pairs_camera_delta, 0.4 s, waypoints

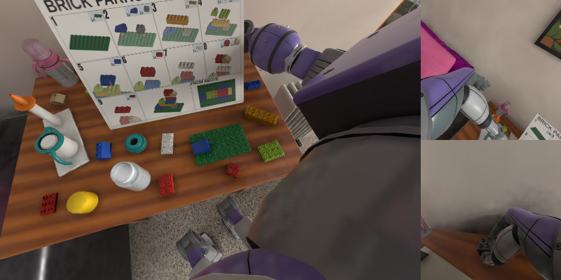R -92 -322 598, -78 50 38, -44 -86 23, 19, tips 16 23 125, 15 70 126, 7 44 74, -10 40 66. L -457 65 55, 37 -61 70, 91 40 -14, 96, tips 15 12 123, 21 -106 124, 4 -106 125, -13 -107 122. Base. Head -40 66. Camera 431, 0 -41 -91

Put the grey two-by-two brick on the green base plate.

R: position x=+0 y=+0 z=+0 rotation rx=+0.1 ry=+0.0 rz=+0.0 grip=-19 thumb thumb_x=+1 thumb_y=+22 thumb_z=-7 index index_x=+3 index_y=-22 index_z=-7 middle middle_x=+0 middle_y=+0 middle_z=-2 ring ring_x=+0 ring_y=+0 ring_z=-2 | L: position x=+0 y=+0 z=+0 | base forward=+0 left=+0 turn_left=+0.0
